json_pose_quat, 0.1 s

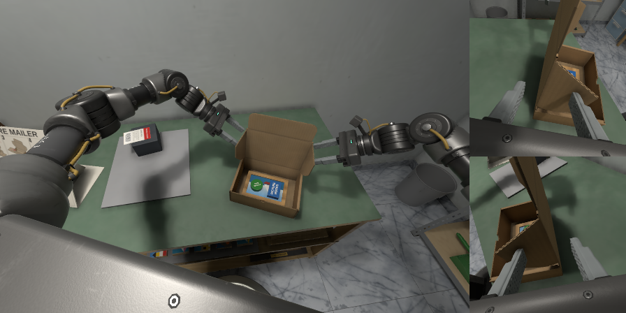R 598 -144 999, 2 81 -58, 100 -3 -2, 62. L 607 137 1002, -4 -82 -57, -100 4 1, 62. Base. Head 15 52. Camera 122 19 1515, 60 16 -79, 26 -97 0
{"right": {"position": [0.598, -0.144, 0.999], "rotation": [0.324, -0.642, -0.615, -0.323], "gripper": 0.062}, "left": {"position": [0.607, 0.137, 1.002], "rotation": [0.337, 0.618, -0.637, 0.316], "gripper": 0.062}, "base": [0.000, 0.000, 0.000], "head": [0.263, 0.907]}

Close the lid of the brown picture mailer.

{"right": {"position": [0.593, -0.122, 0.999], "rotation": [0.324, -0.642, -0.615, -0.324], "gripper": 0.052}, "left": {"position": [0.601, 0.117, 1.002], "rotation": [0.339, 0.616, -0.635, 0.321], "gripper": 0.052}}
